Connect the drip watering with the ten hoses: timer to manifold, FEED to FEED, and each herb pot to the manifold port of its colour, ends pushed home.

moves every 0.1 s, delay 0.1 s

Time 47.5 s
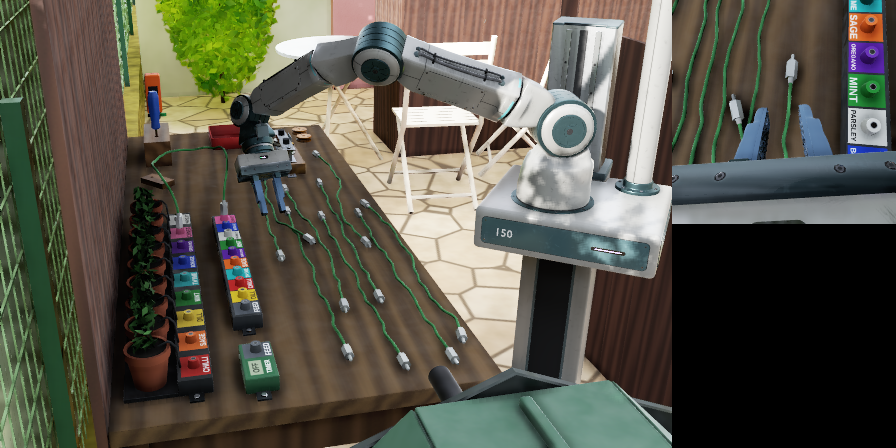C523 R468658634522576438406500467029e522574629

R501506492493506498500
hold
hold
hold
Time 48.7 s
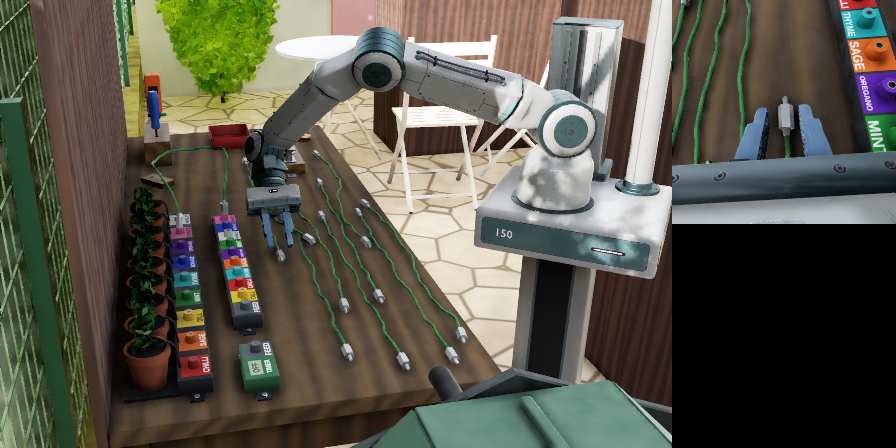C523 R472670616516567428403499477029e521575623

hold
R500502500
R500500500500500500471
hold
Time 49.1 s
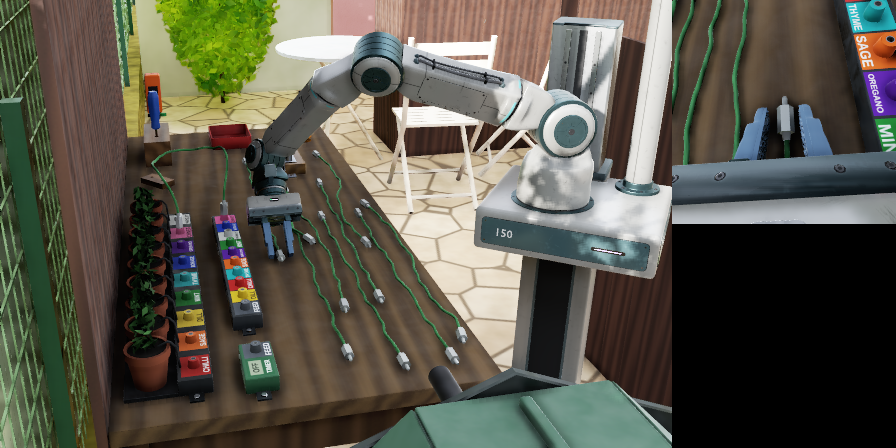C523 R472673614516567428403499477029e521577622

hold
hold
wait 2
R500488500501499501500
R501476499503498501500
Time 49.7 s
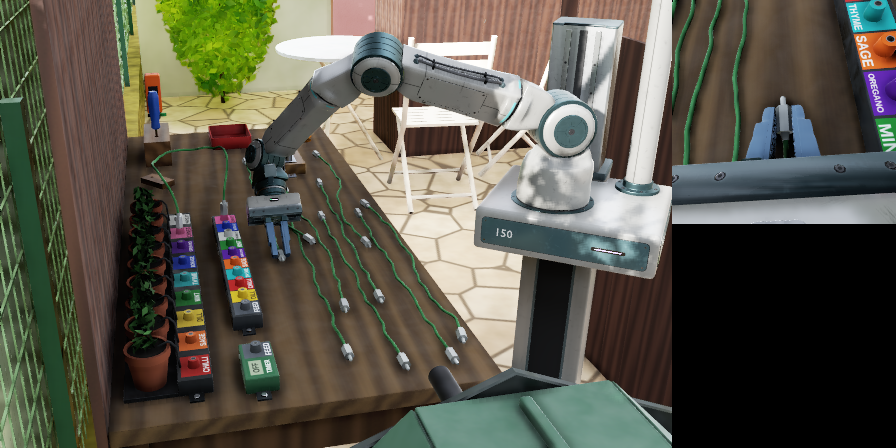C523 R472673614517567428403500477015e521577622

R502466498507493502500
R502463497512488504500
R501462494515484506500e517472469
R502462492516482507500
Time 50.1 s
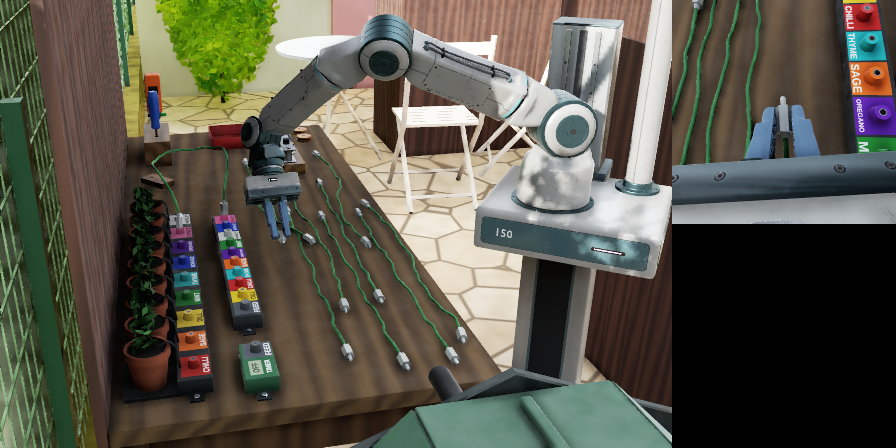C523 R472660614521575437405499468015e525567617

R502464487516481508500
R502467483516482510500
R502472476515482511500
R502477471515481512500
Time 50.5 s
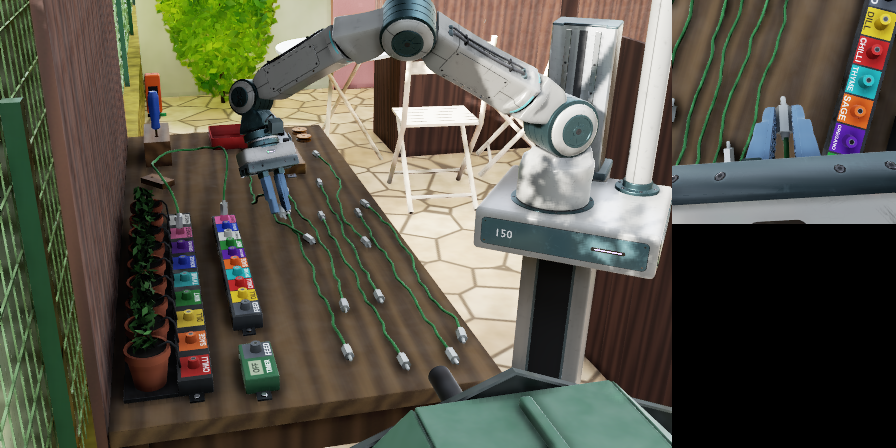C523 R473645609524590463417499444015e534555603

R501484467514481513500
R499488464513482514500
R497492463512482515500
R494495461510482515500
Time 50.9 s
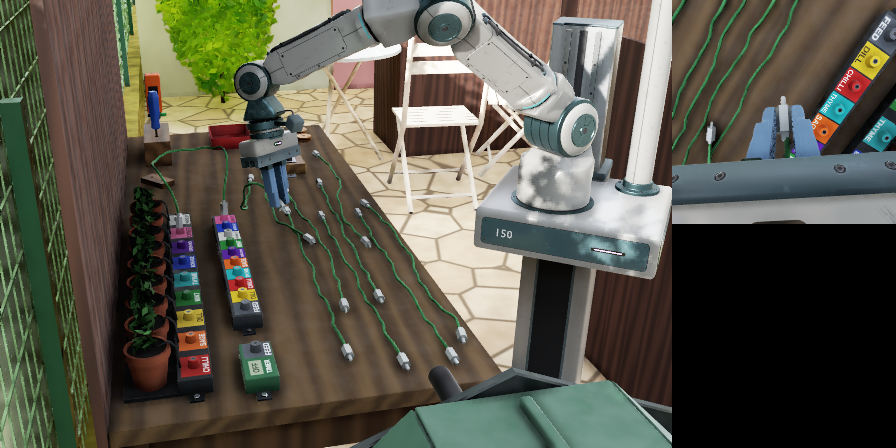C523 R473637595513598488436499423015e547547588

R490498461509482516500
R485499462508482517500e521501473
R478499464507482518500
R471500467506482518500
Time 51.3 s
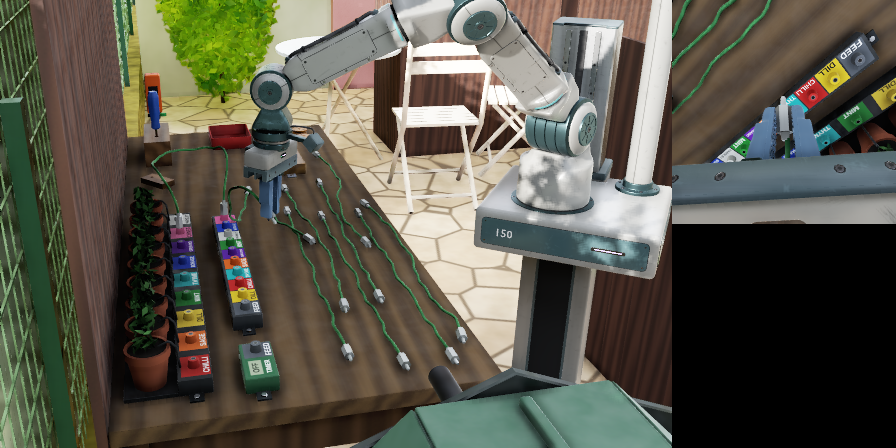C523 R469636578490599503460499409015e557545576

R463501474505482519500
R459503479503482519500
R458506484502482519500
R457510488501482519500
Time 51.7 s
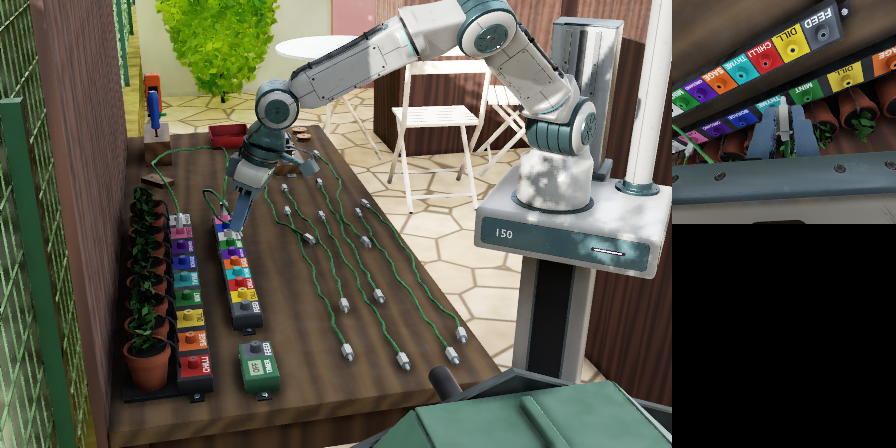C523 R454636566463593504486499401015e557549571

R460517490499482519500
R466524492498482518500
R476528495498486515500
R485529497498491511500
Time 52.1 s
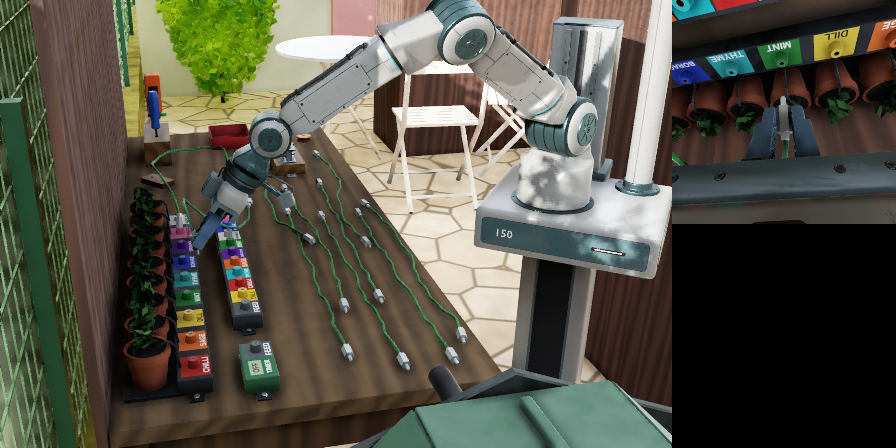C523 R437643561440579492513500401015e549553577

R493526498498495505500
R497521500
R499512501499500500500
R501505500
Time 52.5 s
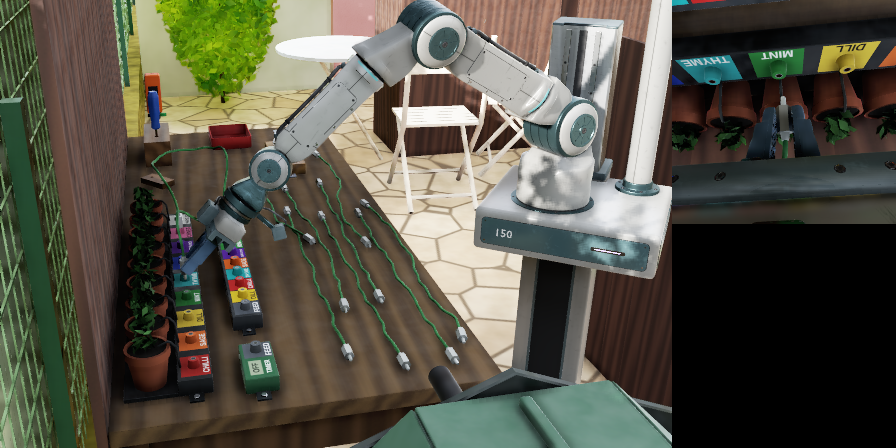C523 R433654561433573485522500402015e540557585

hold
hold
hold
hold
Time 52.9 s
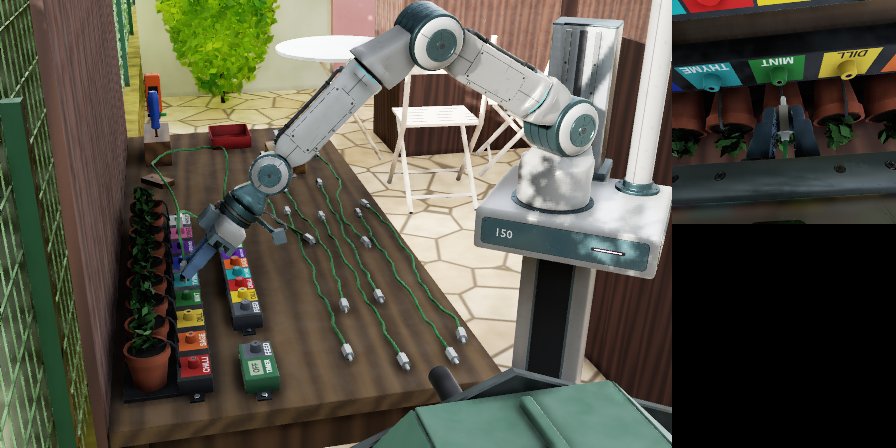C523 R433655561433573485522499402015e539558586

R500501501501500500500
R499503502502501500500
R499505502
R500506501
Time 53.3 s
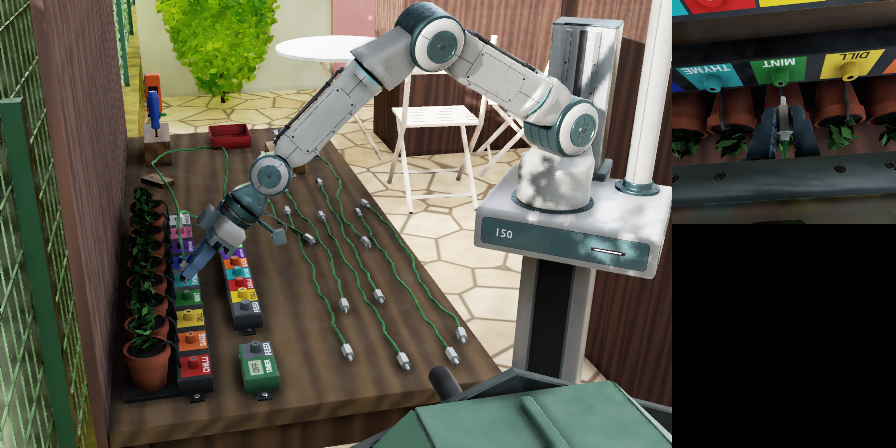C523 R433656561433573486521501402015e540558584

R500505501
R500506500
R500506499
R501506500
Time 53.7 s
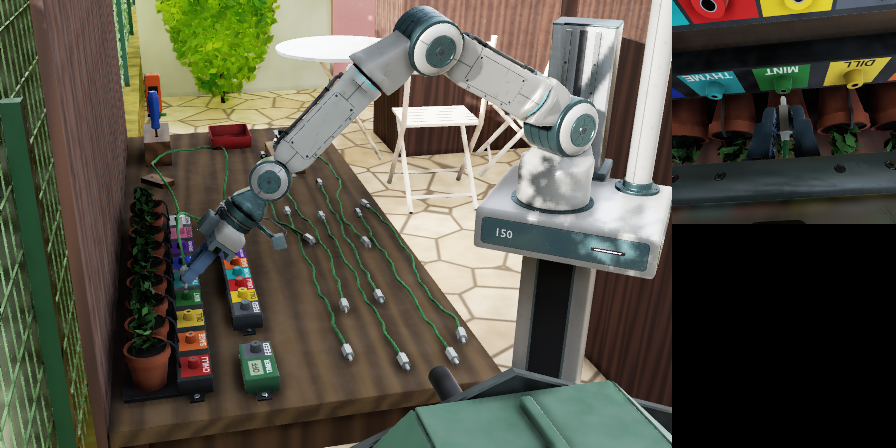C523 R433658561433573487521501402015e539560584

R501505500
R500505500
R500506500
R500508500
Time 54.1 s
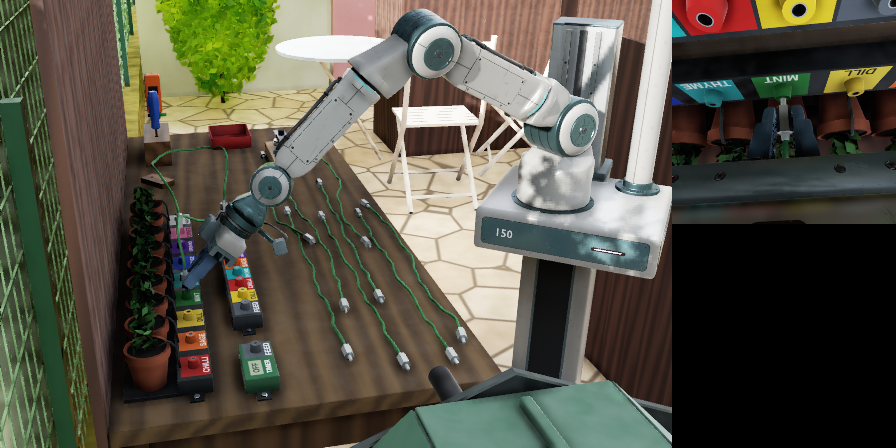C523 R433660561433573486521501402015e538561584

R500510500
R500511500
R500512500
R500514500
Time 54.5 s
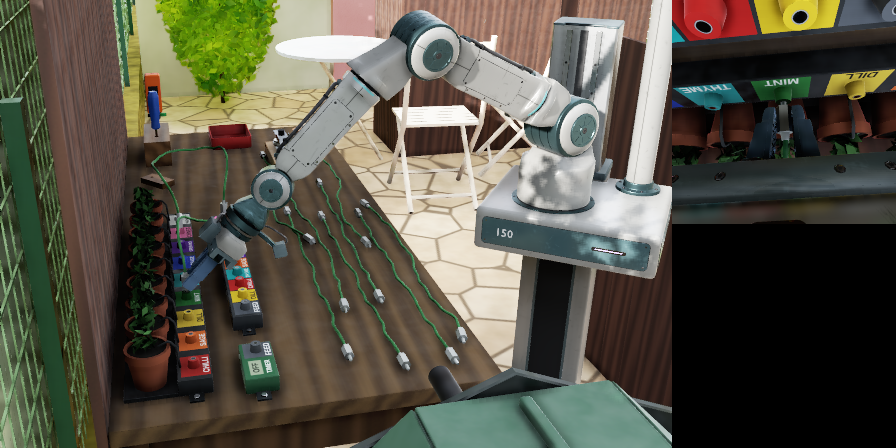C523 R433661561432572486521501402015e537562584

R500516500
R500518500
R500520500
R500523500
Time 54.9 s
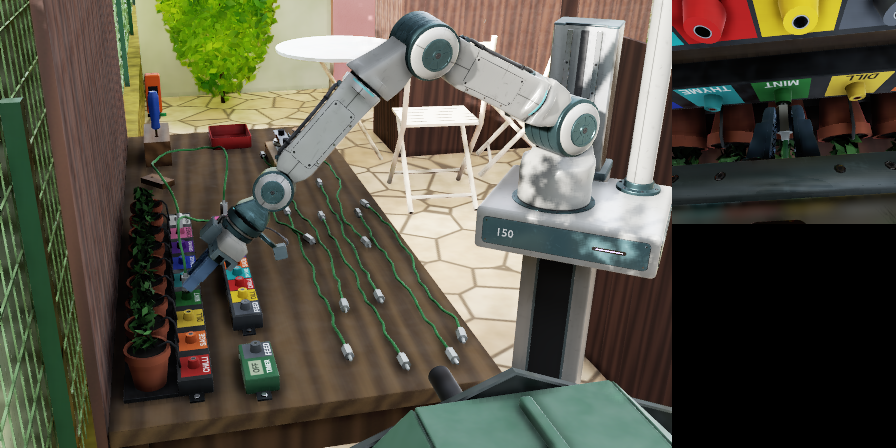C523 R433661561431571486521501402015e537562585

R500524500
R500524500
R498502499500500500500
hold
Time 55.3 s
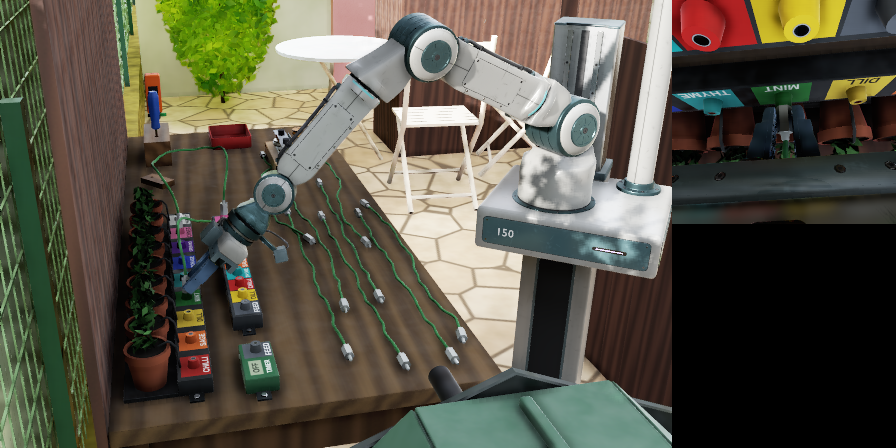C523 R433662561431571486521501402015e536563585

hold
R498502499500500500500
hold
hold
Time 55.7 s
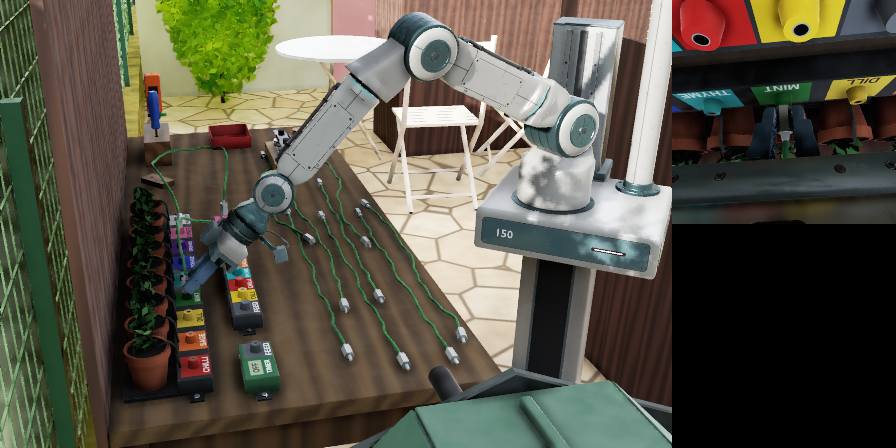C523 R433662561431571486520501402015e537562585

R498500499
R498499499
R498498499
hold
hold
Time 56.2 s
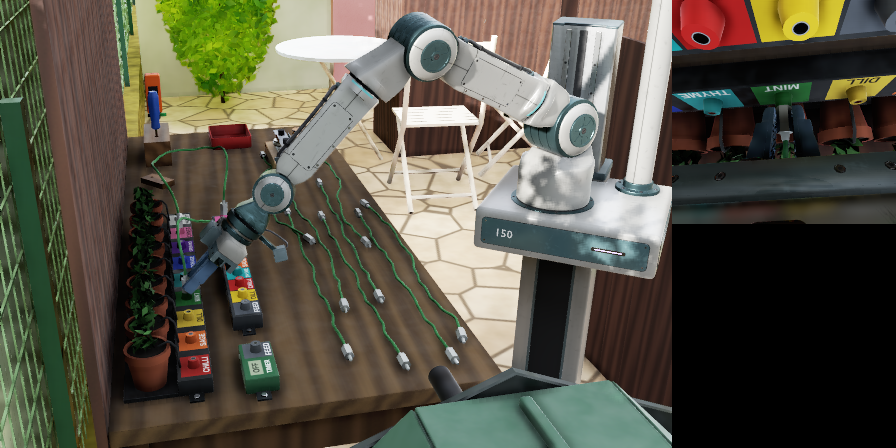C523 R433662561432572486520501402015e537562585

R500500500500500500500
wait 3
R500500500500500500514
hold
hold
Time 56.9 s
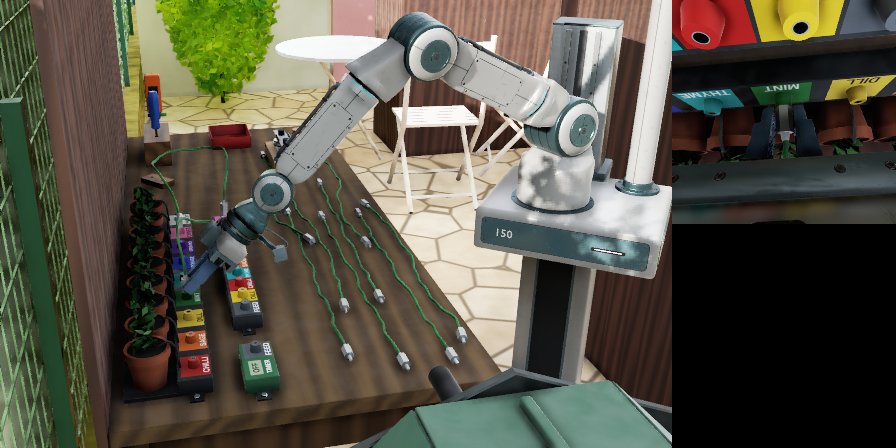C523 R433662561432572486520501402028e537562585

hold
R503496500
R510487502500500501500
R519477504
R527469506499499499500
